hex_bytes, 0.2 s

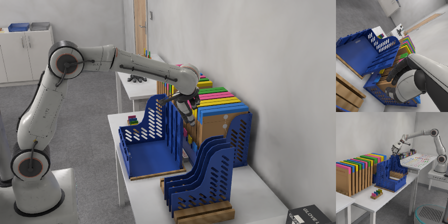R 98 619 1251, 34 93 13, -28 -3 96, 15, tips 21 48 177, 34 85 178, 9 85 178, -14 57 93, -31 56 85. Base. Camera 958, 0 42 91, 100 0 0

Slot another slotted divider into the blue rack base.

7AD5CD8708067D980CE43800800800800800800800800800800800800800800800800800800
